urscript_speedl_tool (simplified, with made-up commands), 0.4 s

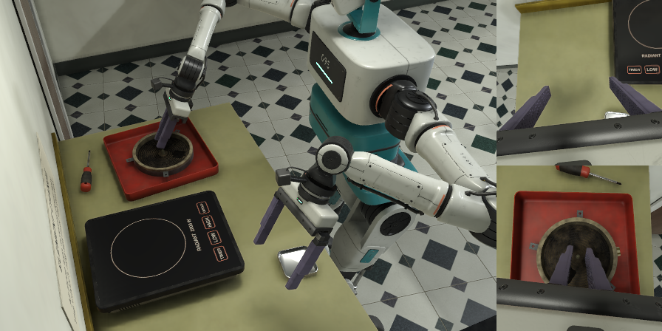R -266 964 1165, -42 90 -13, -29 0 96, 26. L 60 824 613, -39 88 -26, -47 5 88, 120. Base. Camera 1035, 0 68 74, 100 0 0

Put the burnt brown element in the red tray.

right: speedl(in_tool([0.078, 0.001, -0.161, 0.01, 0.00, 0.00]), a=5)
right: rq_move(126)
left: speedl(in_tool([0.000, 0.000, 0.000, 0.00, 0.00, 0.00]), a=5)
left: rq_move(14)
set_base([0.000, 0.000, 0.000])
